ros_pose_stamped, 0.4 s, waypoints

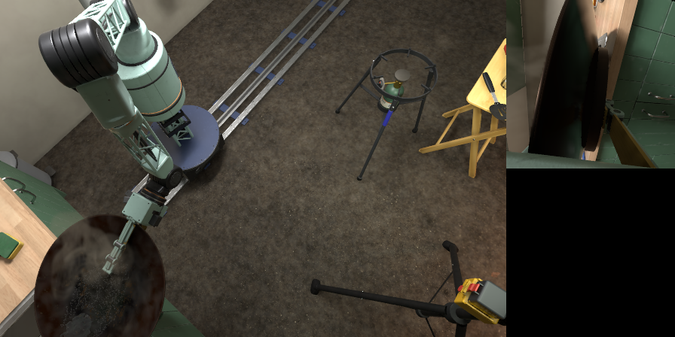R -486 -758 977, -91 -38 -18, 17 7 -98, 34. Base. Camera -124 -1192 1981, 18 37 -91, 78 -61 -10
pose: {position: {x: -0.4859, y: -0.7578, z: 0.9773}, orientation: {x: -0.426, y: -0.640, z: 0.533, w: 0.352}}
gripper: {position: 0.0336}
base: {forward: 0.0000, left: 0.0000, turn_left: 0.000}

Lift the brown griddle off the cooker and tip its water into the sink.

pose: {position: {x: -0.4847, y: -0.7578, z: 0.9713}, orientation: {x: -0.432, y: -0.655, z: 0.519, w: 0.339}}
gripper: {position: 0.0000}
